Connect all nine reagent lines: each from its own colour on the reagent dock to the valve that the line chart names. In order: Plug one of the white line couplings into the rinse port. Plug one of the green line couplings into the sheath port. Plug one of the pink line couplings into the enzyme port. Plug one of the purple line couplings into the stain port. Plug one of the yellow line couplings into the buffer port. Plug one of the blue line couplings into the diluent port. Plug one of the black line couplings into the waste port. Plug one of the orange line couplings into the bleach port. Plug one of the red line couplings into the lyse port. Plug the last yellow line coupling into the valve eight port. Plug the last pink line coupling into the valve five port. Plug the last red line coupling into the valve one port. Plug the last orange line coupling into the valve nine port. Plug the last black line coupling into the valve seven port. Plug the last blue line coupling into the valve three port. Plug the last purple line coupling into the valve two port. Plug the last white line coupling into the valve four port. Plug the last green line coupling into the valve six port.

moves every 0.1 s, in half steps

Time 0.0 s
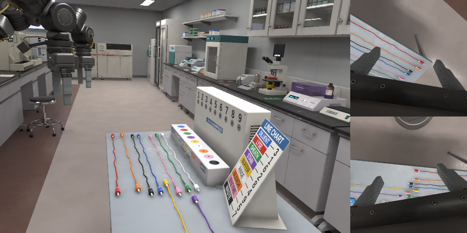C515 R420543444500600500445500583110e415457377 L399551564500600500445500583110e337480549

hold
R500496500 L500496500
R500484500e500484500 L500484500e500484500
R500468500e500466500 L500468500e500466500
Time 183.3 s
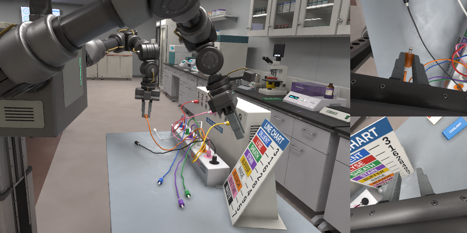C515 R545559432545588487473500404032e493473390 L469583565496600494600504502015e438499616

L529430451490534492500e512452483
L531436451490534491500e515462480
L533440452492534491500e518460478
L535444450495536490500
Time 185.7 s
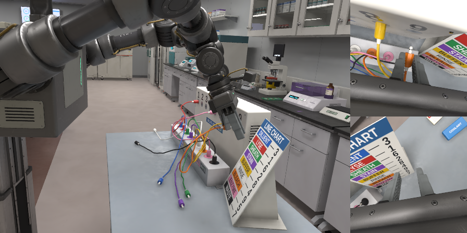C515 R546559432545588487473500404032e493473390 L551577505529595508524500403015e491489541

L509504505501500498500
L501502503501500498500
hold
hold
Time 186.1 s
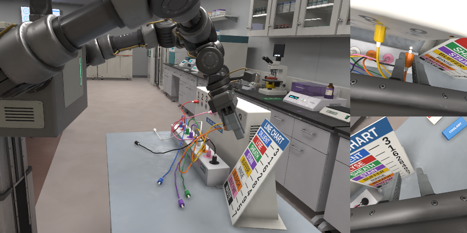C515 R545559432545588487473500404032e493473390 L552577506530595508524500403015e491490541

hold
hold
L510498503
L517498506
L525498506
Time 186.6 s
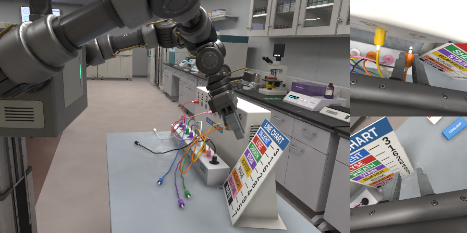C515 R545559432545588487473500404032e493473390 L554577506530595508525500403015e491490541

L529498507
L529498507
L527500507499500497500
L531498508500500494500
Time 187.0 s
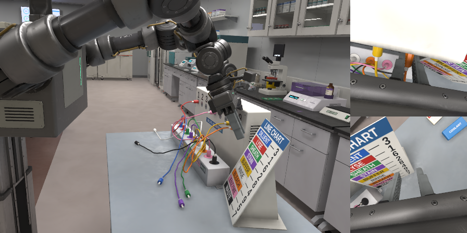C515 R545559432545588487473500404032e493473390 L559577508529595507524500403015e492492538

L537498510503500490500
L541498511504500489500
L544498512502498488500
L544498512
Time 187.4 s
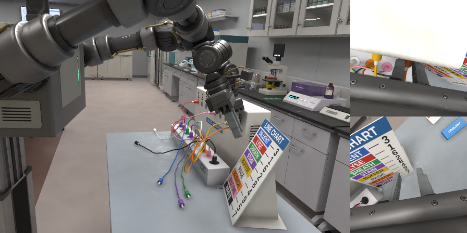C515 R544558432546588487473500404032e493473390 L560577508530595508524501403015e492494536

hold
hold
hold
L529498509501500492500
